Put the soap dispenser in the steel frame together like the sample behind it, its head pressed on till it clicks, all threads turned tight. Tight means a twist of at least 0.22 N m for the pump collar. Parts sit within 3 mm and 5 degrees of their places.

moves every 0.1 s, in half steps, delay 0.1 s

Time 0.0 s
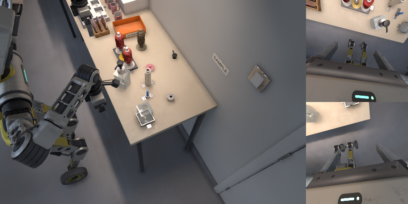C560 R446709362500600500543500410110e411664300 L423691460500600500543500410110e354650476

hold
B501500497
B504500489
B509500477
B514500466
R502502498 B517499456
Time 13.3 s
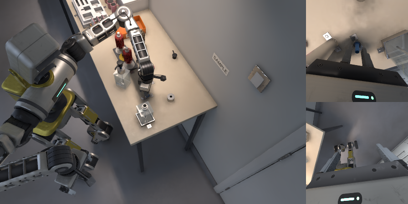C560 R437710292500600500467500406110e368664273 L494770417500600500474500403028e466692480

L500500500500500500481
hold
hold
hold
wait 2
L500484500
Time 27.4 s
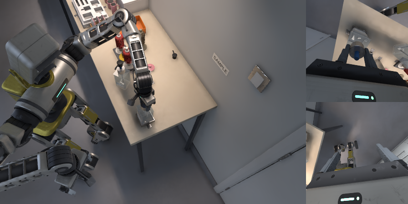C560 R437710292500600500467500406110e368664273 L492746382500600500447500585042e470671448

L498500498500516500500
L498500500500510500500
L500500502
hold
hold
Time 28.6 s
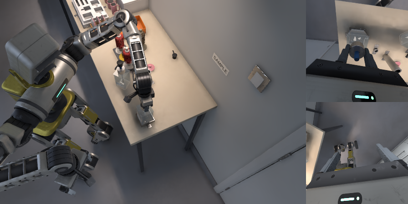C560 R437710292500600500467500406110e368664273 L491746383500600501484499599042e471674450

L500502500498598500500
L500502500500598500500
L500502500500598500500
L500502500500598500500
L500502500500598500500e505512503
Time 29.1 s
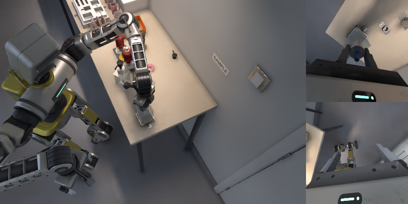C560 R437710292500600500466500406110e368664273 L491746382500600500569500572042e473679452

L500502500500600500500
L500502500500600500500
L500502502502598500500
L500502502502598500500
L502502502502598500500e502510502
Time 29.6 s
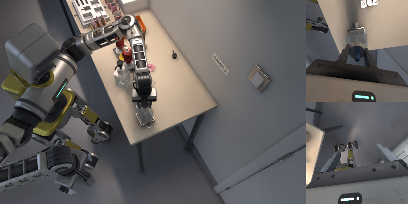C560 R437710292500600500466500406110e368664273 L491747382500600500599500486042e475684453

L502502502502598500500
L500502502502598498500
L502502502502598498500
L502502502502598498500e502508502
L502502502500598498500
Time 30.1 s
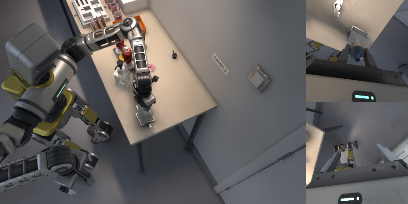C560 R437709292500600500467500406110e368664273 L491747382499600500547500412042e475687453

L502500502500600498500
L502502500502600498500
L500502500502598498500e502504498
L500500500500598498500
L502500500500596498500
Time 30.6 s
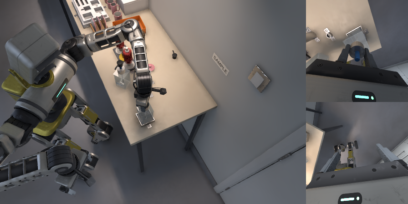C560 R437710291500600500467500406110e368664273 L491747383499600500457500410042e476690453

L502500500500576498500
L502500500500552498500
L500500500500528498500
hold
hold
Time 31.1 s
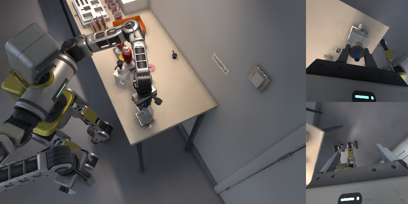C560 R437710292500600500467500406110e368664273 L491747383500600500417500444042e477691454

L502500500500498500512
hold
hold
hold
L498500500500496498500
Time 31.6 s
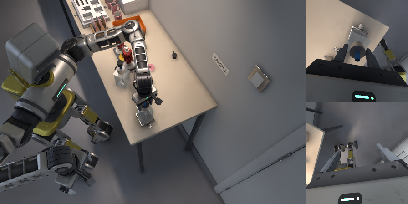C560 R437710292500600500467500406110e368664273 L491747383499600500418500443054e477691453

L500500500500470500500
L500500500500438500500e498488498
L500500500500418500500
L500500500500406500500
L500500498500402500500
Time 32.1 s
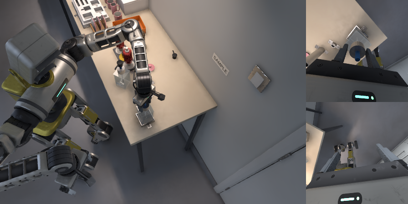C560 R437709292500600500467500406110e368664273 L491747383500600500455500411054e476689453

L500500498500402500500e496486501
L500500500498400500500
L500500500498400500500
L500500502500402502500
L500500500500402502500e495484497
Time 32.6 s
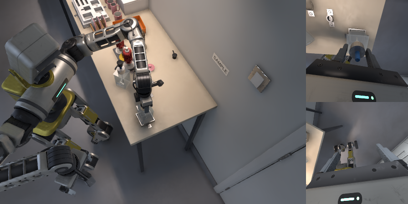C560 R437710292500600500467500406110e368664273 L491747383500600500546500411054e475687453

L500500500500400500500
L500500500500400500500
L500500500500402500500
L500500500500402500500e496484499
L498500500500402500500
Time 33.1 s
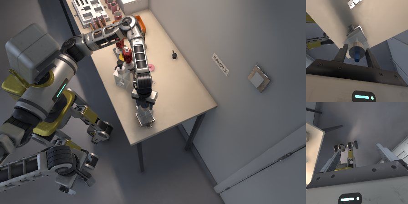C560 R437709292500600500467500406110e368664273 L491747383500600500599500486054e474683452

L500500498500400500500
L500500500500400500500
L500498500498402500500e491480497
L500500500498402500500
L500500500500400500500
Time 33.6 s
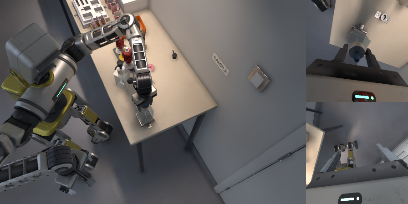C560 R437710292500600500466500406110e368664273 L491747383500600500569500572054e473678451

L500500500500400500500
L500500500500402500500
L500500500500402502500e492478491
L500500500500402500500
L500500500500400500500
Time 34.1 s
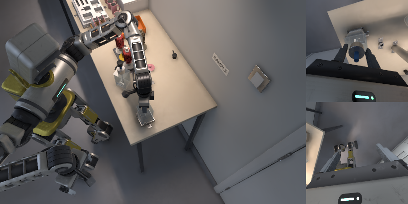C560 R437709292500600500467500406110e368664273 L491747383500600500482500598054e471673449

L500500500500404500500
L500500500500424500500
L500500500500448500500
L500500500500474502500
L500500500500492500500
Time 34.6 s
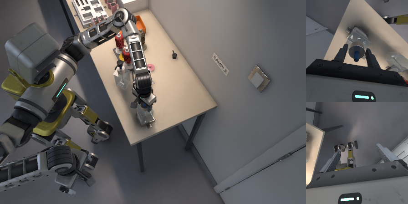C560 R437710292500600500467500406110e368664273 L491747383500600500423500564054e469670448

hold
L500500500500502500460
L500500500500500500460
L500500500500500500460
L500500500500500500490
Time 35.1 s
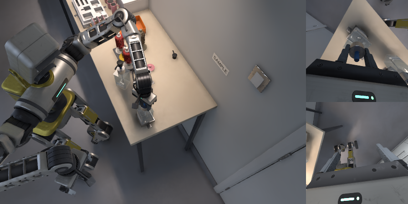C560 R437710292500600500467500406110e368664273 L491747383500600500422500562042e469670448

L500500500500506500490
L500500500500532500490
L500500500500562500500
L500500500500582500500e505512507
L500500500500594500500
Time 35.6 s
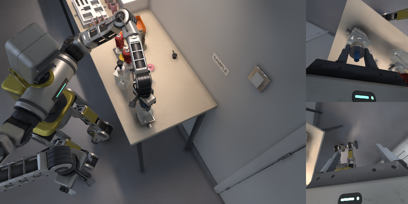C560 R437710292500600500467500406110e368664273 L491747383500600500446500584042e470672449

L500500500500598500500
L500500500500598500500
L500500500500600500500
L500500500500600500500e505514505
L500500500500598500500
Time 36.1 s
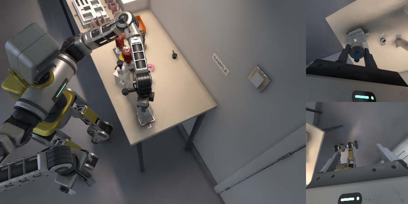C560 R437710292500600500466500406110e368664273 L491747383500600500536500593042e473678451

L500500500500598500500
L500500502500600500500
L500500502500600498500
L500500500500600498500e503510504
L502500500500600500500
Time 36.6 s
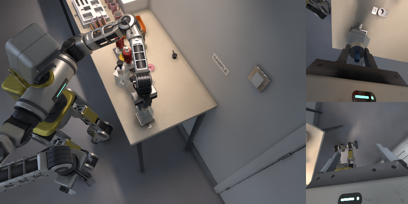C560 R437710292500600500467500406110e368664273 L491747383500600500597500525042e474682452

L502500500500598500500
L500500500500598498500
L500500500500600498500e502508502
L500500500500600498500
L502500500500600500500
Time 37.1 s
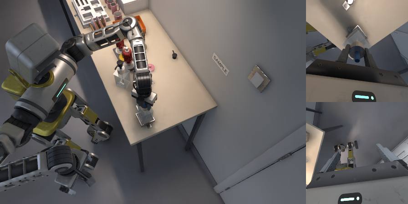C560 R437709292500600500467500406110e368664273 L491747383500600500577500436042e475686453

L502500500500600500500
L500500500500598498500e502508502
L500500500500598498500
L500500500500600498500
L500500500500600500500
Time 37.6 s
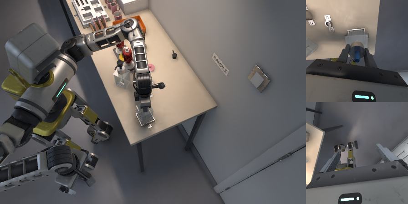C560 R437709292500600500467500406110e368664273 L491747383500600500493500400042e476689453

L500502500500600500500e500504502
L502502500500596498500
L500502500500576498500
L500500500500552500500
L500500500500528500500
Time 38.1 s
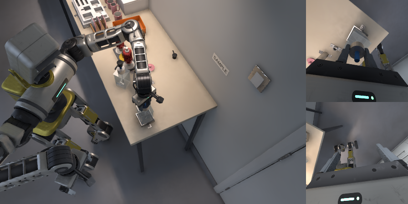C560 R437710292500600500466500406110e368664273 L491747383500600500422500438042e477691453

hold
hold
L500500500500500500512
hold
hold
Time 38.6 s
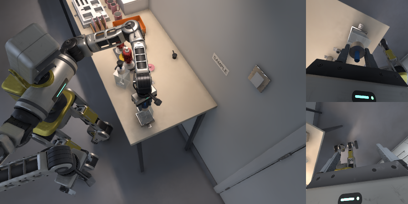C560 R437710292500600500467500406110e368664273 L491747383500600500417500444054e477691453

hold
L500500500500494500500
L500500500500468500500
L500500500500438500500
L500500500500418500500
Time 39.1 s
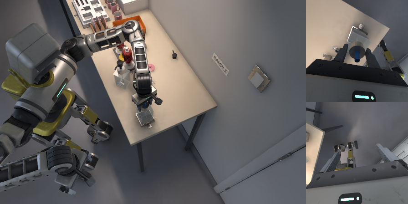C560 R437710292500600500467500406110e368664273 L491747383500600500428500431054e476691453

L500500500500406500500e496486501
L500500500500402500500
L500500500500402500500
L500500500498400500500
L500500500498400500500e496486501
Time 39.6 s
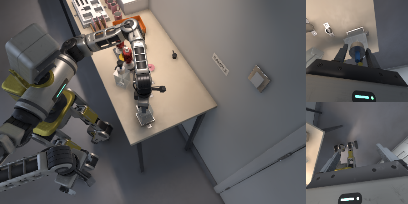C560 R437710292500600500467500406110e368664273 L491748383500600500509500400054e476688453

L500500500500400500500
L500500500500402500500
L500500500500402500500
L500500500500400500500e497486494
L500500500500400500500
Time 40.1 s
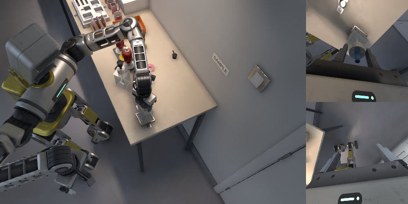C560 R437709292500600500467500406110e368664273 L491748383500600500586500450054e475685452

L500500500498402500500
L500500500498402500500e495484497
L500500500500400500500
L500500500500400500500
L500500500500402500500
